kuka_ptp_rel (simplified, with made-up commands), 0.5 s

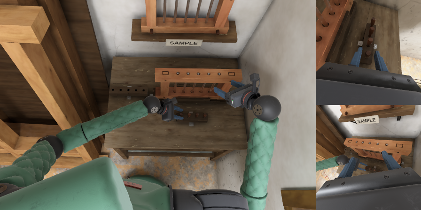R joints -11 24 25 137 60 -83 -13, 549 -390 422, 66 44 -61, 45 -88 -15, 78. L joints 25 16 -67 94 55 -47 -36, 539 -240 85, 0 -75 -66, -100 0 0, 36. Torso joints 945. Base. Camera 141 -118 1271, 35 0 -94, 2 -100 0

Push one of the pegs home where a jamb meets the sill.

L: PTP_REL {A1 0.08, A2 -0.12, A3 -0.01, A4 -0.19, A5 0.08, A6 -0.06, A7 -0.02}
L: GRIP(0.0)
